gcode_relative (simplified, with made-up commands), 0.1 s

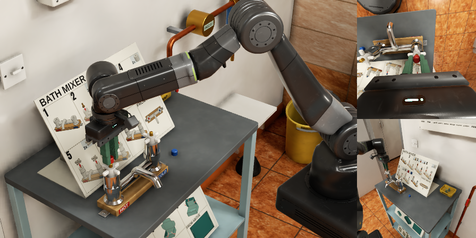R 431 497 167, 0 0 -100, -18 98 0, 18. Base. Camera -500 1161 1046, 59 -58 -56, -70 -72 0

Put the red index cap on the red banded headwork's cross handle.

G91 G1 X-0.4 Y-0.3 Z-3.7 A0.0 B0.0 C0.0 S0.0
